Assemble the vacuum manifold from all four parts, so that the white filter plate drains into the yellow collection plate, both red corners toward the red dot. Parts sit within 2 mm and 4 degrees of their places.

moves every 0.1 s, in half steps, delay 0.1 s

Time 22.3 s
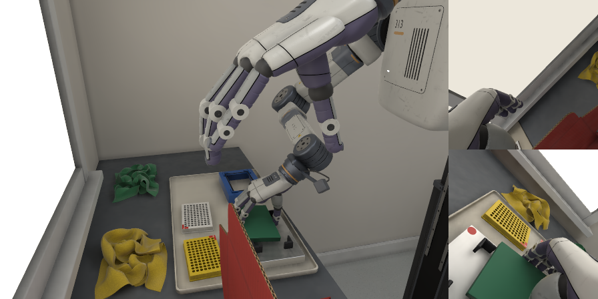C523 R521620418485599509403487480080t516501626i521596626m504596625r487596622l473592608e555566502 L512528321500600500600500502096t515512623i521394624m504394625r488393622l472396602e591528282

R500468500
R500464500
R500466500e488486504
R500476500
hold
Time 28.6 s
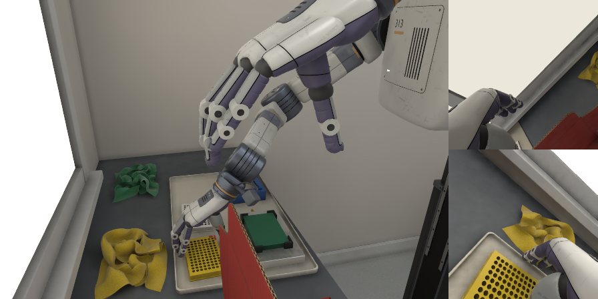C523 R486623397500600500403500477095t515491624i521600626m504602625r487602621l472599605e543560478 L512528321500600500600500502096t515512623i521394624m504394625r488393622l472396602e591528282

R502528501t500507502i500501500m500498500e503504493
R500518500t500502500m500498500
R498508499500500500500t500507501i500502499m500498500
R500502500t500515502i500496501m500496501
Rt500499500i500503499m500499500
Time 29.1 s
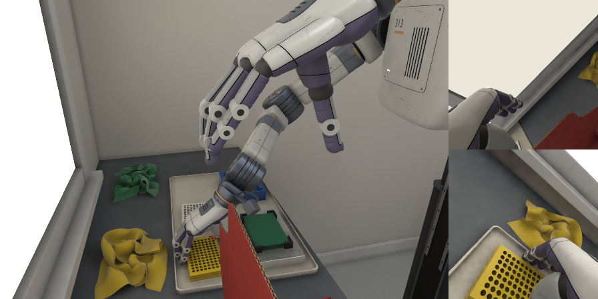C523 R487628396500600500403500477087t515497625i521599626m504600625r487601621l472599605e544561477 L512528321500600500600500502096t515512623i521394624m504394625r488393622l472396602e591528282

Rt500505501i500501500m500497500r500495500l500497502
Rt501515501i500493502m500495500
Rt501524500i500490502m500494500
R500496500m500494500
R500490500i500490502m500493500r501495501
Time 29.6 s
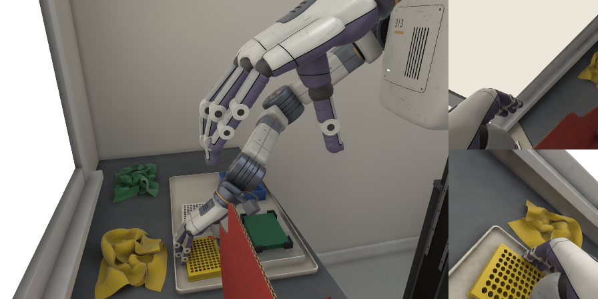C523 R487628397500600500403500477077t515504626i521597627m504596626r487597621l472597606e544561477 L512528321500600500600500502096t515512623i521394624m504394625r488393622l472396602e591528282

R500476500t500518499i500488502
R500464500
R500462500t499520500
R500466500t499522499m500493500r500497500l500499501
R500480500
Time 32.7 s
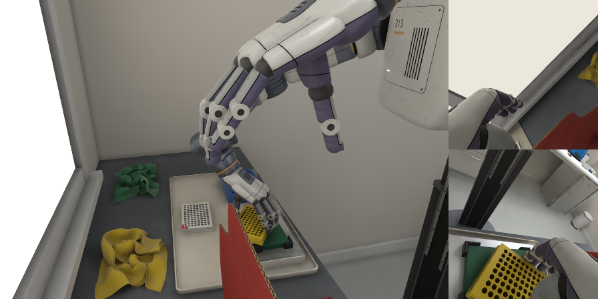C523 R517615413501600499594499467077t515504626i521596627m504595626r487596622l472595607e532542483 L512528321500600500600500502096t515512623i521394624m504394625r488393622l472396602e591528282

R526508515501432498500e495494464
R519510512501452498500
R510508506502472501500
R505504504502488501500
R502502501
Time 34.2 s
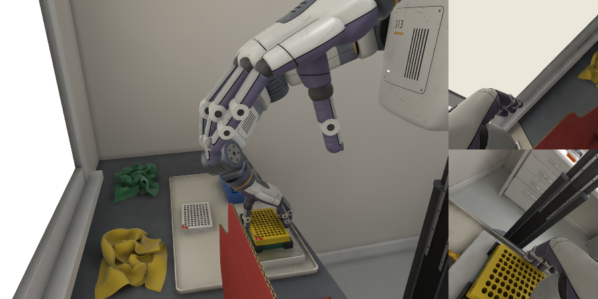C523 R524620416501600500598498518077t515504626i521596627m504595626r487596622l472595607e532543475 L512528321500600500600500502096t515512623i521394624m504394625r488393622l472396602e591528282

R500504500
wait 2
Rt499521500i500494501m501493500
Rt499507501i500505498m501500499r500499500
Rt503485497i500521491m501510496r500508498l500506497
Rt504467488i500530484m500527488r500521492l498517490
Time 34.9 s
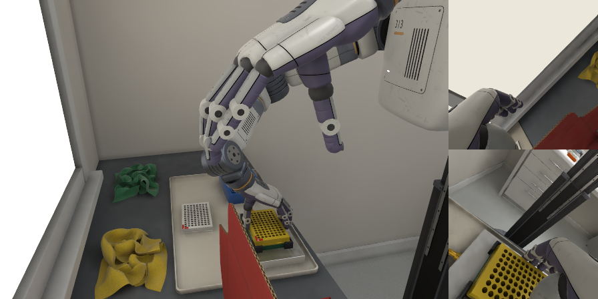C523 R524620416501600500598499518079t515503626i521599626m504597625r487597621l472595607e532543474 L512528321500600500600500502096t515512623i521394624m504394625r488393622l472396602e591528282

Rt502465484i500525484m499530485r500526489l498524482
Rt499477487i500512491r500525486l498522481
Rt496488490i500506494m500511493
Rt498495494r500508494l499506493
hold
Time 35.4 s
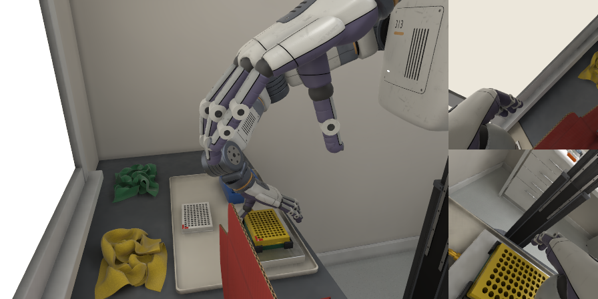C523 R524620416501600500598499518096t515465609i521628609m504629609r487629606l470624585e532543474 L512528321500600500600500502096t515512623i521394624m504394625r488393622l472396602e591528282

hold
R498492504498504499500t500504504i500495504m500495504r500495504l501497504
R499484508500512500500t499504505r500495504
R495478522499532502500i500495504m500495504r500495504
R495478535499550502500t500503503i500497503m500497503r500497503l501497503
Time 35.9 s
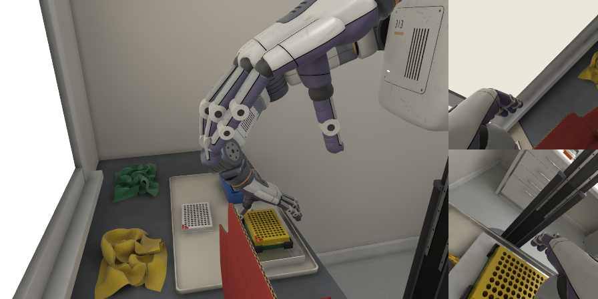C523 R524618417501600500599499513096t515468610i521625611m504626612r487626608l470622587e532543476 L512528321500600500600500502096t515512623i521394624m504394625r488393622l472396602e591528282

R491484548500566500500t500501501i500501500m499500500e513494600
R491494555500578500500t500504502i500498501m500498501e523498609
R489500558500582500500t500501500i500499501m500499501e533498615
R492500557498582499500t500503501i500497502m500498501e542500614
R490500556498582499500t500508504i500494503m500497501e549498608
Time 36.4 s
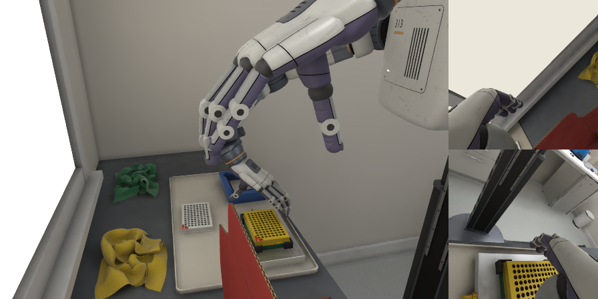C523 R521616430500600500588500452096t515471612i521623613m504623614r487624611l471619590e536542501 L512528321500600500600500502096t515512623i521394624m504394625r488393622l472396602e591528282

R490500556500582500500t500499499i500499500m500499500e556494602
R489500558500584500500t500502502i500498501m500499501e560490598
R492500557500582500500t500505503i500497502m500498501e561486589
R492500557500582500500t500508504i500495502m500497501e562482581
R490500556500582500500t500495497i500504498m500502499
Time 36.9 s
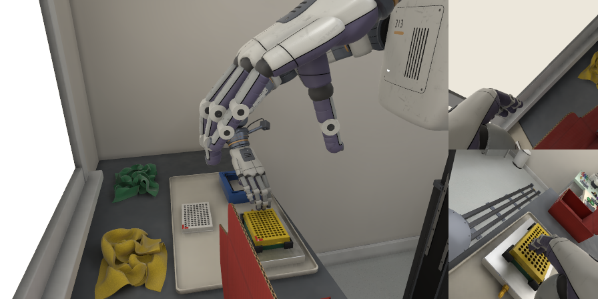C523 R519616442500600499541500409096t515475616i521618615m504621615r487624611l471619590e550540526 L512528321500600500600500502096t515512623i521394624m504394625r488393622l472396602e591528282

R490500556500582500500
R492502557500584500500
R491500555500582500500
R492500553500580500500
R492500553500580500500
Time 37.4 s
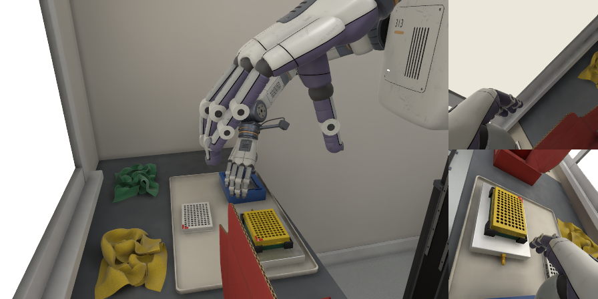C523 R517616458500600500464500407096t515471613i521622613m504623614r487624611l471619590e565535542 L512528321500600500600500502096t515512623i521394624m504394625r488393622l472396602e591528282

R492500553500580500500
R489500554500580500500
R488502556500582500500
R490504552500576500500
R489510547500568500500
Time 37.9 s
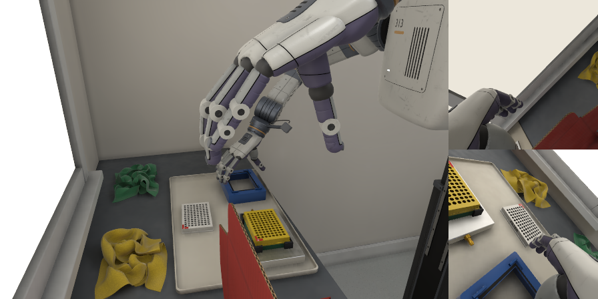C523 R514616471500600500413500451096t515471613i521622613m504623614r487624611l471619590e579538548 L512528321500600500600500502096t515512623i521394624m504394625r488393622l472396602e591528282

R493510534500548500500
R495510517502528501500
R498506506502512501500
R499502502
hold
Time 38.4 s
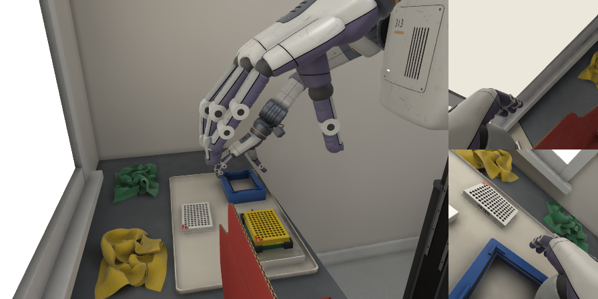C523 R513618477500600500402500479096t515471613i521622613m504623614r487624611l471619590e583542547 L512528321500600500600500502096t515512623i521394624m504394625r488393622l472396602e591528282

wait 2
R500508500
R500518500
R500536500e492512493
R500548500499500497500t500503502i500495503m500496503r500495504l501498502e494518489
R500542500i500495504m500496504e496516490
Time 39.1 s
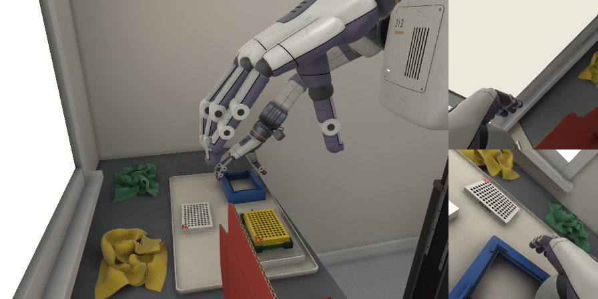C523 R513621478500600500402500479096t515471613i521622613m504623614r487624611l471619590e583543547 L512528321500600500600500502096t515512623i521394624m504394625r488393622l472396602e591528282

R500526500t500503502m500496503r500495504l501498502
R500512500t500503502i500498502m500497502l500497503
Rl500497503
Rt500502502
R500500500t500502501i500496502m500498501r500493504l500493506
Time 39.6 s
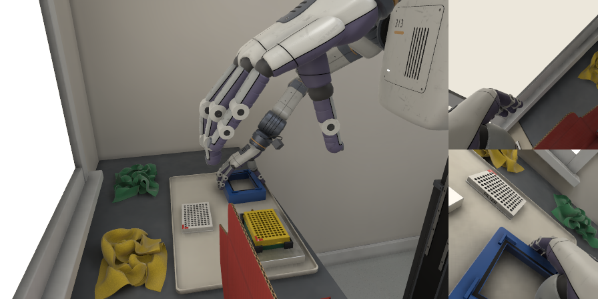C523 R513627477501600500402501479096t515476616i521617617m504618618r487618615l472616594e582546545 L512528321500600500600500502096t515512623i521394624m504394625r488393622l472396602e591528282

Rt500499500i500494503m500496503r500494503l500496503
Rt500505502i501497502m500496503r500494503l500495504
Rt500502501i501501499m500496503r500496502l500496502
Rt501500500m500495503l500498501
Rt500508503i500494502m500498500r500499500l500499501
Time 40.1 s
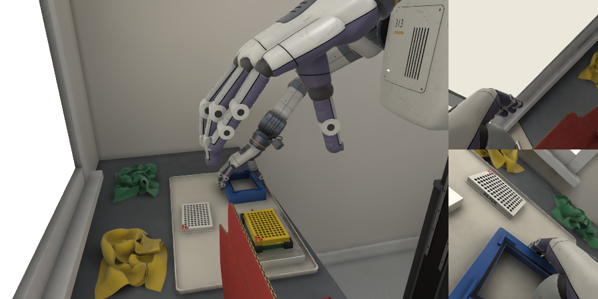C523 R513627477501600500402500479096t515477617i521615619m504613622r487612619l472608600e582546545 L512528321500600500600500502096t515512623i521394624m504394625r488393622l472396602e591528282

Rt500518506i499490505m500496500r500497501
Rt500525507i499487505m500495500r500497501
Rm500493501r500496501
R500498500t499523505i500484505m500491502r501495502l500498502
R500490500m500490502
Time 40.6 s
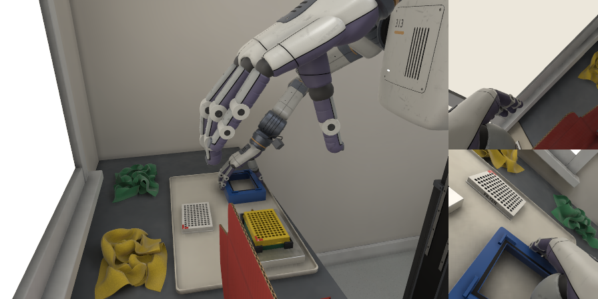C523 R513627477501600500402501479096t516481619i521614619m504612622r487612619l472607601e582546545 L512528321500600500600500502096t515512623i521394624m504394625r488393622l472396602e591528282

R500476500
R498464499t497521505r500493502
R500460500
R500462500
R500476500
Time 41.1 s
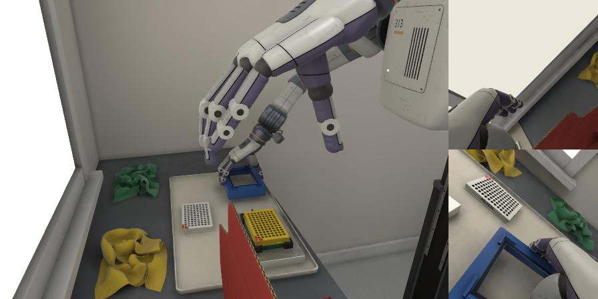C523 R513622478501600500402501479096t516481619i521613620m504612622r487612619l472605602e582543547 L512528321500600500600500502096t515512623i521394624m504394625r488393622l472396602e591528282

hold
hold
R500488494
R503476482
R507464457t496522504m501490502r501494502
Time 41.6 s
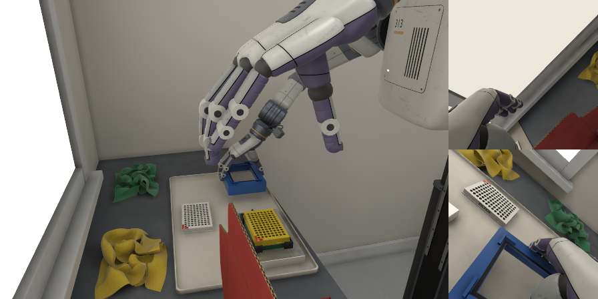C523 R513618477501600500402501479096t515481620i521613620m504612622r487612619l472605602e582542547 L512528321500600500600500502096t515512623i521394624m504394625r488393622l472396602e591528282

R513460432
R516470407
R519484395e453554446
R521496390e451560435
R521498390t496520504r501492502e453560425
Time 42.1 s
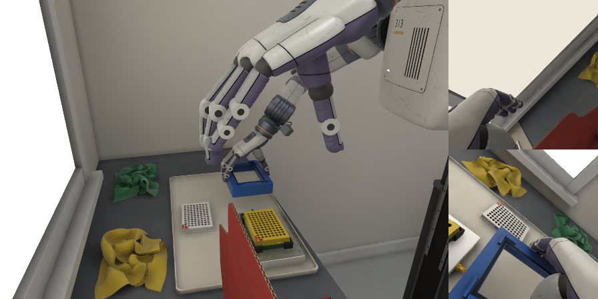C523 R516611460501600500402501479096t515482620i521613619m504612622r487612619l472605602e575549540 L512528321500600500600500502096t515512623i521394624m504394625r488393622l472396602e591528282

R521500390498502499500e458560418
R521500390e460558413
R522498388e460554406
R520500392e466546404
R519504400
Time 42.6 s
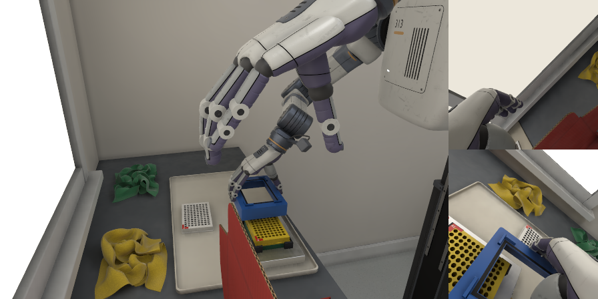C523 R521611432501600499402501480096t515482620i521613619m504612622r488612619l472605602e564564519 L512528321500600500600500502096t515512623i521394624m504394625r488393622l472396602e591528282

R514508417t497519504
R512508444
R506506468498500499500
R502502490
hold
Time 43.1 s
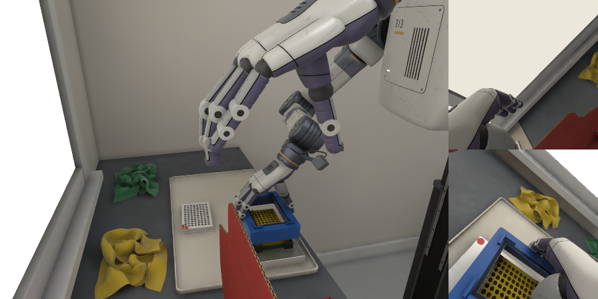C523 R525613414501600499402501480096t515482620i521613619m504612622r488612619l472605602e561571502 L512528321500600500600500502096t515512623i521394624m504394625r488393622l472396602e591528282

hold
R500498500
hold
R500500500500502500500t497518503m500489502
hold
R500504500502502501500
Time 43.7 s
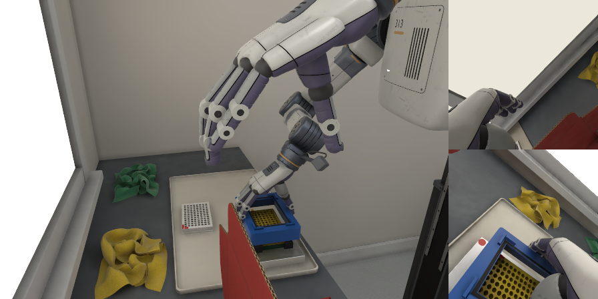C523 R525613413501600498402501481096t515482620i521613619m504612622r488612619l472605602e561572502 L512528321500600500600500502096t515512623i521394624m504394625r488393622l472396602e591528282

R500510500
R502516501
R502518501
R500518500t496516503m501488502r500491503l500499501
R500520500
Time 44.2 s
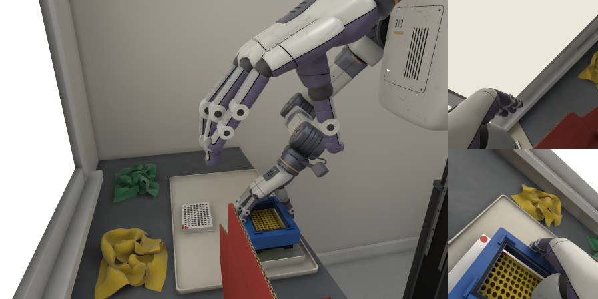C523 R525617414501600499402501481096t515482620i521614619m504612622r488612619l472605602e562573502 L512528321500600500600500502096t515512623i521394624m504394625r488393622l472396602e591528282

R500518500e500500500
R500516500
R500512500
R502510501
R500506500t498508502i500493503m500494501r500495502
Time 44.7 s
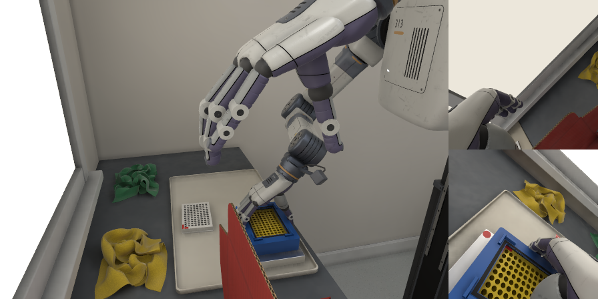C523 R525621414501600499402501481096t515482619i521613620m504612622r487612619l472604602e563573502 L512528321500600500600500502096t515512623i521394624m504394625r488393622l472396602e591528282

R500502500t500500499i500500501m500500501r500501500
R500500500t500498499i500502499m500502499r500502499l500502499
Rt501496498i500503497m500504497r500503497l500503498
Rt501492496i500509493m500511491r500511492l500512490
R500500500t500491494i500509492r500510492l500512491
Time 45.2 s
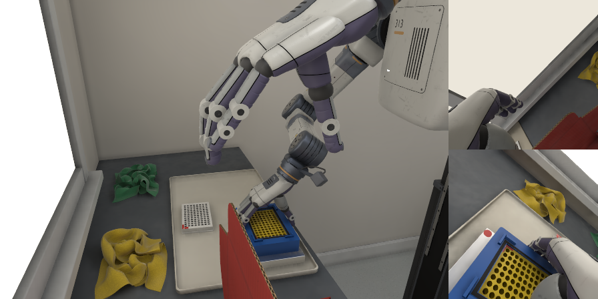C523 R525622414501600499402501481096t515479618i521616618m504615621r487614618l472605602e563573502 L512528321500600500600500502096t515512623i521394624m504394625r488393622l472396602e591528282

Rt496494496i500504497m500506496r500507495
Rt499498498m500501499
Rl499504496
hold
hold
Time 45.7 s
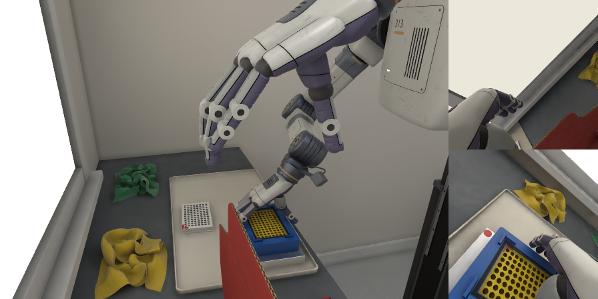C523 R525622414501600499402501481096t515471613i521623613m504623614r487624610l471618591e563573502 L512528321500600500600500502096t515512623i521394624m504394625r488393622l472396602e591528282

R500488500t500504503i500494505m500494505r500493505l501495505
R500472500t500511507i500488508m500488508r500487509l501490509
R495446502t500511506i500487508m500488508r500487508l501489509
R486432507t500508504i500487507m500487506r500487506l500489508e474478505
R465436518500502500500i500489505m500489504r500490503l500492505
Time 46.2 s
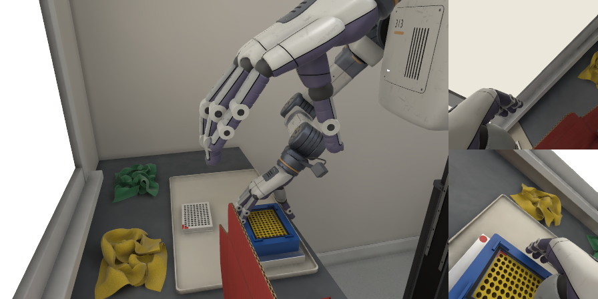C523 R525617414501600499402501481096t515480619i521613620m504613622r487613618l472610598e562572502 L512528321500600500600500502096t515512623i521394624m504394625r488393622l472396602e591528282

R440456530t500504502i500496502m500496502r500497502
R421478539500504500500t500505503i500498501m500496501r500497501
R408492547t500503502i500498501
R402500549502504501500t500504502i500498501e479468524
R402506549502504501500t500505502i500498501e481470520
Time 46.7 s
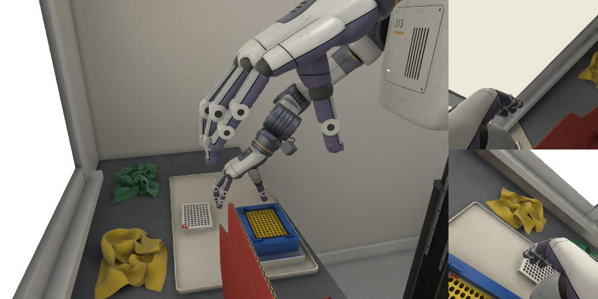C523 R507607423501600499401501484096t515487623i521603625m504602626r487603622l472602603e556566506 L512528321500600500600500502096t515512623i521394624m504394625r488393622l472396602e591528282

R405522548t500506502i500496501m500499500l500499501e486478514
R407540549499504502500t500503501i500499500m500500499l500501500e491488507
R413558545499504502500l500499501
R426566539m500501500
R451556525
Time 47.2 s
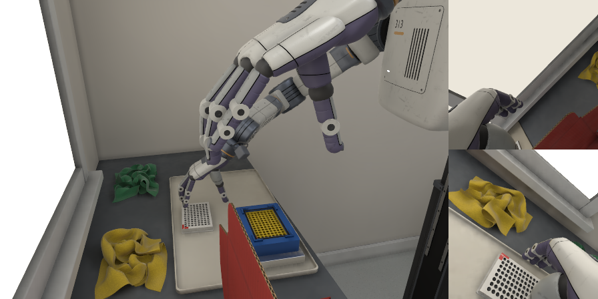C523 R484616434501600500401501487095t515492624i521601625m504602625r487603622l472602603e552561509 L512528321500600500600500502096t515512623i521394624m504394625r488393622l472396602e591528282

R475534514501502503500
R492514503
hold
R501500498500500500500
hold
hold
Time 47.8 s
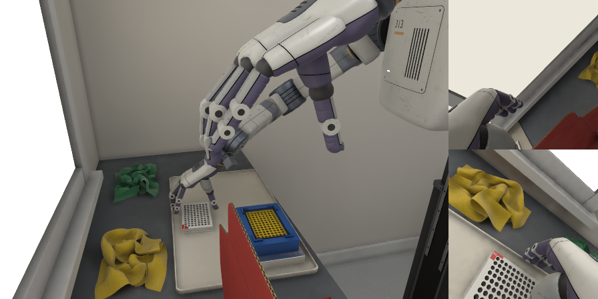C523 R479622437500600500401500487095t515492624i521602625m504603625r487603622l472602604e552562507 L512528321500600500600500502096t515512623i521394624m504394625r488393622l472396602e591528282

R500506500
R502512501
R502524501
R500530500t500502500i500499500r500497500l500498501
R501526498t500506501i500496501m500498500
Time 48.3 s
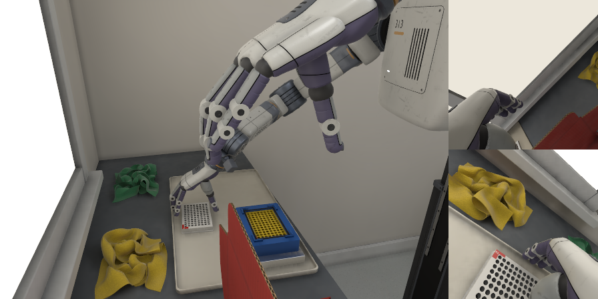C523 R479624437500600500401500487095t515492624i521602625m504603625r487603622l472602604e553563506 L512528321500600500600500502096t515512623i521394624m504394625r488393622l472396602e591528282

R501518498t500502500i500498500m500497500
Rt500507501i500496500
Rt500498499i500501499
Ri500502500
Rt500502499i500495500m500495500r500495500l500494503
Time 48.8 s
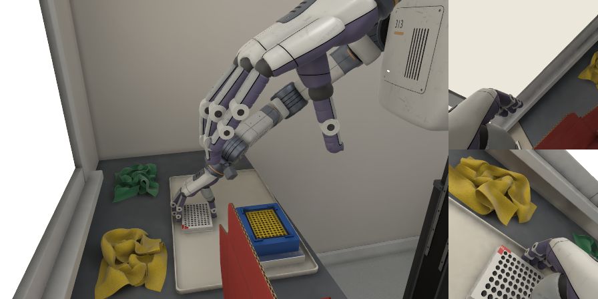C523 R479628437500600500401500487085t515498625i521597625m504600625r487600622l472599605e554564505 L512528321500600500600500502096t515512623i521394624m504394625r488393622l472396602e591528282

Rt500505500i500494500
Rt500506500i500496500m500495500r500495500l500498501
Rt500502500i500501500m499500500r500494500l500497501
Rt500511501i500495501m500498500
Rt501521501i499490501m500496500r500498500
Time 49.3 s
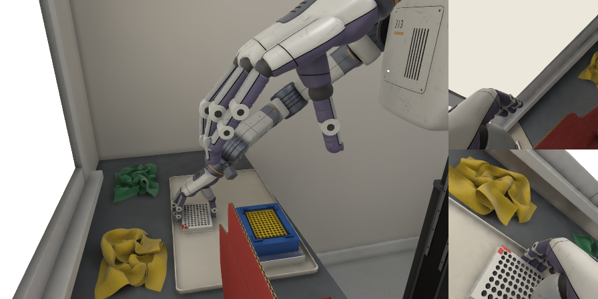C523 R479628437500600500401500487080t515500624i521595625m504595625r487594622l472594607e554564505 L512528321500600500600500502096t515512623i521394624m504394625r488393622l472396602e591528282

R500498500t501525500i499488501m500494500r500497500
R500494500t500523500r500496500
R499484502t500523499i500486501m500493500l500499501
R500470500r501495500
R500462500t499524499
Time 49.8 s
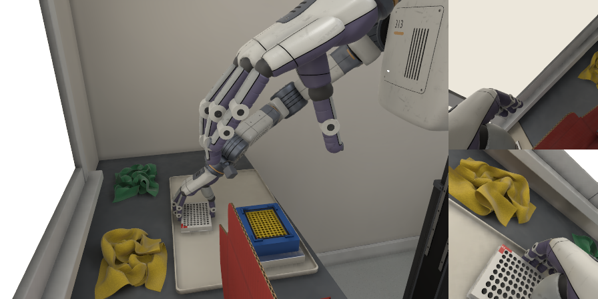C523 R479627437500600500401500487076t516503625i521594626m504594625r487594621l472592608e553564506 L512528321500600500600500502096t515512623i521394624m504394625r488393622l472396602e591528282

R500462500e491482511
R499472502
R500486500
hold
hold
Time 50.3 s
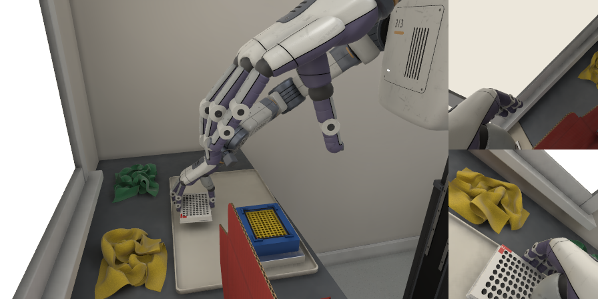C523 R479620437500600500401500487076t516503625i521594626m504594625r487594621l473590609e552561508 L512528321500600500600500502096t515512623i521394624m504394625r488393622l472396602e591528282

R505488498
R516476493
R535458482500498500500
R558452469
R579462461498496499500
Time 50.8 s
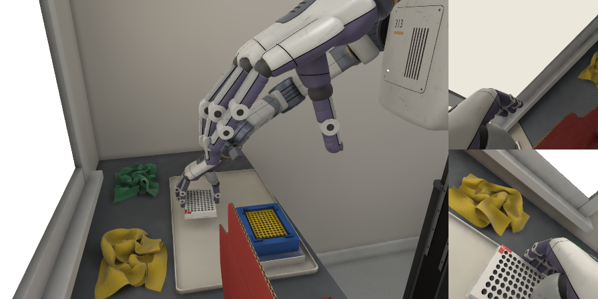C523 R484614434500600500401500487076t516503625i521594626m504594625r487594621l473590609e552560509 L512528321500600500600500502096t515512623i521394624m504394625r488393622l472396602e591528282

R592482453e513516499
R598496451501496498500
R596500450501494498500
R596500450
R596502450500496500500
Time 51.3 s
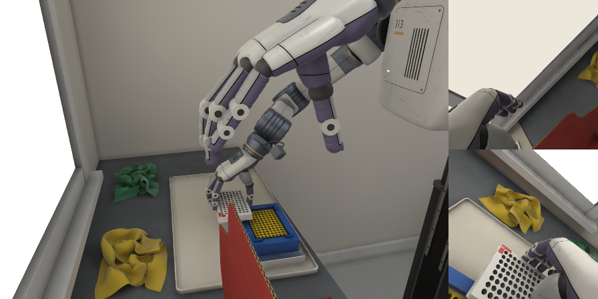C523 R506610423500600500401500483076t516503625i521594626m504594625r487594621l473590609e556565508 L512528321500600500600500502096t515512623i521394624m504394625r488393622l472396602e591528282

R587506455500496500500e515526474
R573510463e513520477
R549510475501498498500
R528508485501498498500
Rt498523499r500495501
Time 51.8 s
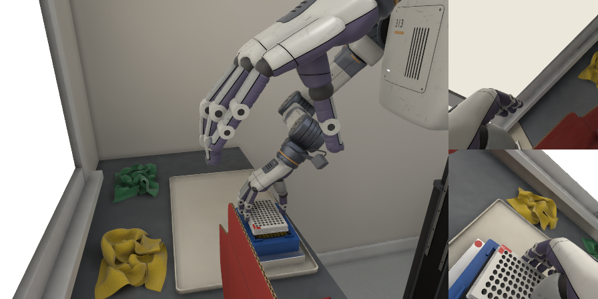C523 R524612414500600500402500481076t516503625i521594626m504594625r487594621l473590609e560571502 L512528321500600500600500502096t515512623i521394624m504394625r488393622l472396602e591528282

R503502499
hold
hold
R501502498
R499502497502502501500
R501506498504502502500
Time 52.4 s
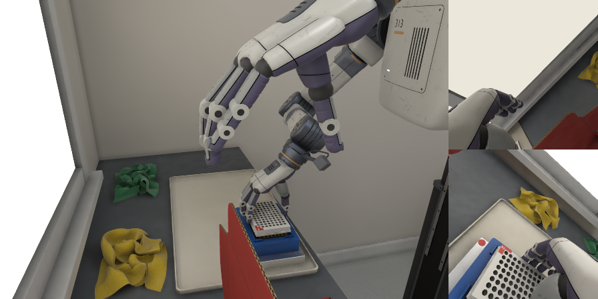C523 R525612413501600500402501480076t515503625i521594626m504594625r487594622l473590609e560571501 L512528321500600500600500502096t515512623i521394624m504394625r488393622l472396602e591528282

R500508500
R500510500
R500510500
R500508500t500523499r501496500
R500506500t500517500i500490501m500495500r500497500
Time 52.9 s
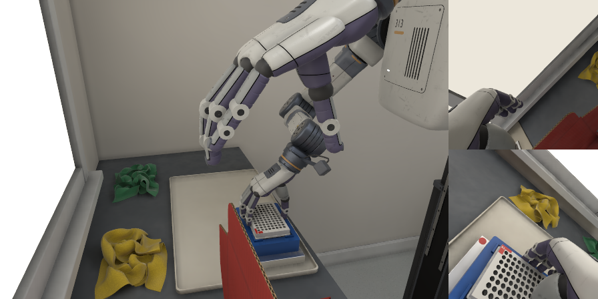C523 R525614413500600501402500481076t515503625i521594626m504594625r487594622l473590609e561572500 L512528321500600500600500502096t515512623i521394624m504394625r488393622l472396602e591528282

Rt500506500i500497500m500498500r500499500l500501500
R500502500t500499500i500501500m500501500r500501500
Rt500497500i500503500m500503500r500503500l500503499
Rt500496500i500502501m500505500r500505500l500505498
Rt500492500i500505500m500507500r500507500l500510496
Ri500505500
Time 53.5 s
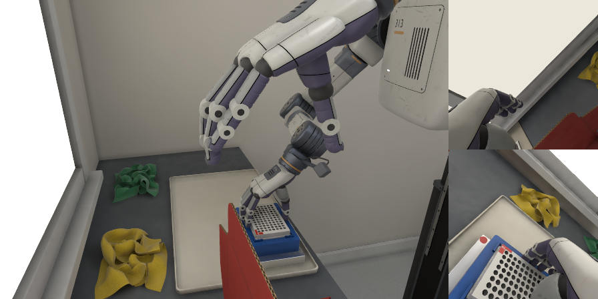C523 R525615413500600501402500481083t515499625i521597626m504597625r487597622l473593608e561572500 L512528321500600500600500502096t515512623i521394624m504394625r488393622l472396602e591528282

Rl499507497
hold
hold
R502484501
R506464502
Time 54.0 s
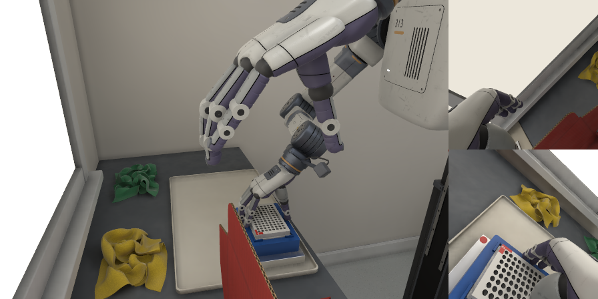C523 R525615413500600501402500481095t515492624i521602626m504602625r487602622l472601604e561572500 L512528321500600500600500502096t515512623i521394624m504394625r488393622l472396602e591528282

R513432510
R520408515498500499500e479480509
R523394518e474476507
R523396518e472478500
R518418514500500500500e477484493
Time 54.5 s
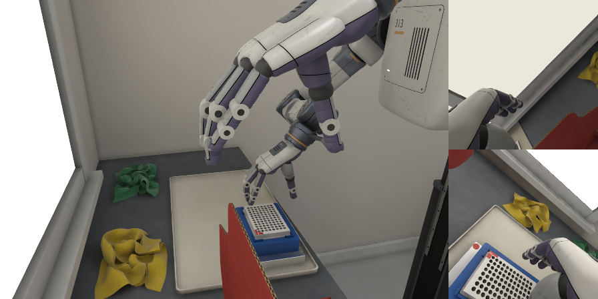C523 R529598415500600500402500481095t515492624i521602626m504602625r487602622l472601604e557569502 L512528321500600500600500502096t515512623i521394624m504394625r488393622l472396602e591528282

R510446508
R503472503
hold
hold
hold
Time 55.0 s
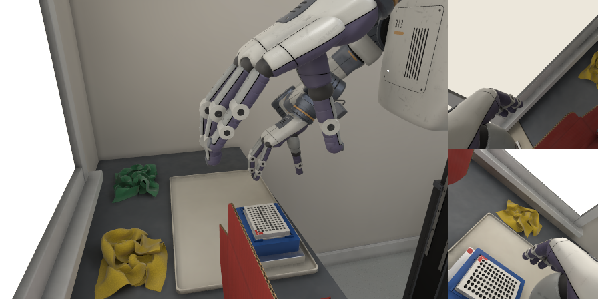C523 R531585417500600500402500481095t515492624i521602626m504602625r487602622l472601604e554567500 L512528321500600500600500502096t515512623i521394624m504394625r488393622l472396602e591528282

hold
hold
hold
hold
hold
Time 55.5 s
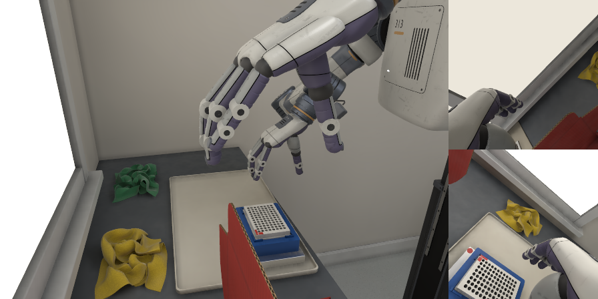C523 R531585417500600500402500481095t515492624i521602626m504602625r487602622l472601604e554567500 L512528321500600500600500502096t515512623i521394624m504394625r488393622l472396602e591528282

hold
hold
hold
hold
hold
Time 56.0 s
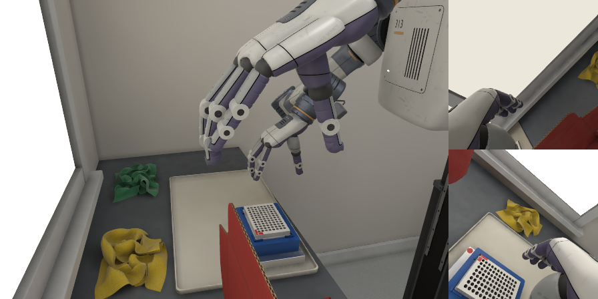C523 R531585417500600500402500481095t515492624i521602626m504602625r487602622l472601604e554567500 L512528321500600500600500502096t515512623i521394624m504394625r488393622l472396602e591528282

done
